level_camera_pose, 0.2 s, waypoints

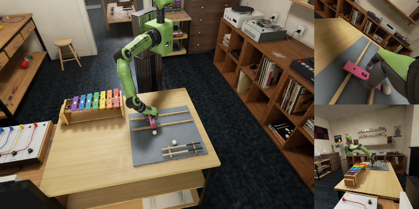R -68 941 882, 1 100 3, 98 -2 20, 23, tips 14 20 124, 15 74 126, 6 43 74, -10 40 66. Base. Camera 981, -2 68 74, 100 3 0
R483735470501600503598498520023t500500500i500500500m500500500r500500500 B500500500

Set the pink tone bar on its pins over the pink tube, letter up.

R483737471501600501598499520023i500500499
